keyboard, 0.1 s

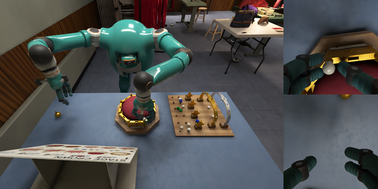R -382 451 447, -1 100 1, -27 -1 96, 40, tips 0 -29 146, 12 28 147, -12 28 147. L 0 522 368, 0 100 1, -98 0 19, 19, tips 0 18 146, 12 -18 146, -12 -18 147. Base. Camera 1421, -1 70 72, 100 2 0

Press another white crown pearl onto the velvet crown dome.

L> z3 middle 0 1 0
